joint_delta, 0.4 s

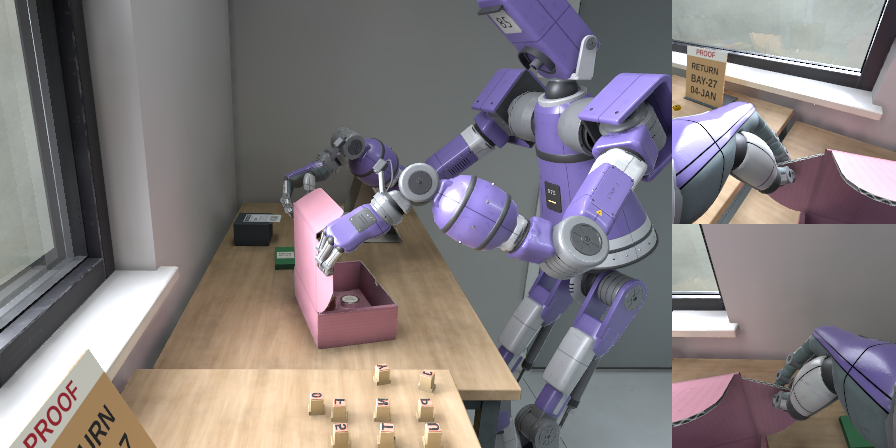R joints 58 24 -15 95 23 -76 60, 644 -197 211, 29 47 -83, 85 -52 1, 0, tips 15 38 123, 22 49 124, 2 52 126, -12 57 121. L joints 68 25 -33 87 30 -69 66, 667 124 211, 23 -51 -83, -91 -41 -1, 0, tips 14 -39 124, 19 -50 124, 4 -53 125, -12 -57 121. Torso joints 470. Base. Camera 945 968 569, -32 -90 -31, -95 33 2

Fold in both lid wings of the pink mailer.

R422448510608322462686501t503524489i498490494m502489494r500498499 L425485511610337447711500t504474488i501512494m501508496r500504499 B500500500
